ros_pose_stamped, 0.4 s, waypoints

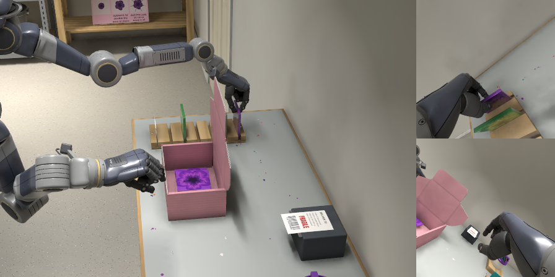R 456 -280 253, 60 16 -79, 76 20 62, 9, tips 15 29 124, 15 63 125, 6 44 75, -10 40 66, -22 39 60. L 749 309 95, 1 0 -100, -100 0 -1, 0, tips 15 -38 124, 16 -56 125, 6 -44 73, -10 -40 65, -21 -39 58. Base. Camera 426 -1377 1041, 11 84 -53, 99 -13 0
right_pose: {position: {x: 0.4564, y: -0.2798, z: 0.2526}, orientation: {x: 0.576, y: 0.750, z: 0.258, w: 0.199}}
right_gripper: {position: 0.0092}
right_thumb: {thumb_x: 0.0147, thumb_y: 0.0294, thumb_z: 0.1245}
right_index: {index_x: 0.0152, index_y: 0.0635, index_z: 0.1250}
right_middle: {middle_x: 0.0061, middle_y: 0.0437, middle_z: 0.0746}
right_ring: {ring_x: -0.0097, ring_y: 0.0400, ring_z: 0.0663}
right_little: {little_x: -0.0217, little_y: 0.0391, little_z: 0.0595}
left_pose: {position: {x: 0.7487, y: 0.3091, z: 0.0950}, orientation: {x: -0.706, y: 0.708, z: -0.002, w: 0.001}}
left_gripper: {position: 0.0000}
left_thumb: {thumb_x: 0.0151, thumb_y: -0.0376, thumb_z: 0.1242}
left_index: {index_x: 0.0160, index_y: -0.0565, index_z: 0.1252}
left_middle: {middle_x: 0.0065, middle_y: -0.0436, middle_z: 0.0726}
left_ring: {ring_x: -0.0098, ring_y: -0.0398, ring_z: 0.0647}
left_little: {little_x: -0.0212, little_y: -0.0389, little_z: 0.0585}
base: {forward: 0.0000, left: 0.0000, turn_left: 0.000}

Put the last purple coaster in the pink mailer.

right_pose: {position: {x: 0.4568, y: -0.2804, z: 0.2522}, orientation: {x: 0.576, y: 0.750, z: 0.258, w: 0.200}}
right_gripper: {position: 0.0093}
right_thumb: {thumb_x: 0.0148, thumb_y: 0.0288, thumb_z: 0.1242}
right_index: {index_x: 0.0149, index_y: 0.0642, index_z: 0.1251}
right_middle: {middle_x: 0.0060, middle_y: 0.0434, middle_z: 0.0742}
right_ring: {ring_x: -0.0098, ring_y: 0.0402, ring_z: 0.0662}
right_little: {little_x: -0.0213, little_y: 0.0390, little_z: 0.0598}
left_pose: {position: {x: 0.7487, y: 0.3091, z: 0.1450}, orientation: {x: -0.706, y: 0.708, z: 0.003, w: 0.002}}
left_thumb: {thumb_x: 0.0160, thumb_y: -0.0484, thumb_z: 0.1205}
left_index: {index_x: 0.0175, index_y: -0.0467, index_z: 0.1216}
left_middle: {middle_x: 0.0065, middle_y: -0.0437, middle_z: 0.0687}
left_ring: {ring_x: -0.0098, ring_y: -0.0397, ring_z: 0.0609}
left_little: {little_x: -0.0200, little_y: -0.0389, little_z: 0.0549}
base: {forward: 0.0004, left: -0.0003, turn_left: 0.000}
